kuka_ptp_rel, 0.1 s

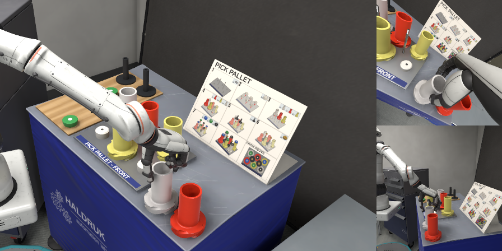R joints 33 7 114 30 51 -95, 559 -185 139, 0 0 -100, 94 35 0, 68, tips 21 21 176, 34 110 178, 9 110 178, -14 57 94, -31 56 84. Torso joints 462. Base. Camera 166 -1123 1053, 36 72 -59, 91 -41 6

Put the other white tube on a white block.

PTP_REL {A1 -0.01, A2 0.08, A3 0.29, A4 0.36, A5 -0.31, A6 -0.28}
GRIP(59.6)
SET_thumb({thumb_x 0.0, thumb_y 1.2, thumb_z 0.0})
SET_index({index_x 0.0, index_y -1.6, index_z 0.0})
SET_middle({middle_x 0.0, middle_y -1.7, middle_z 0.0})
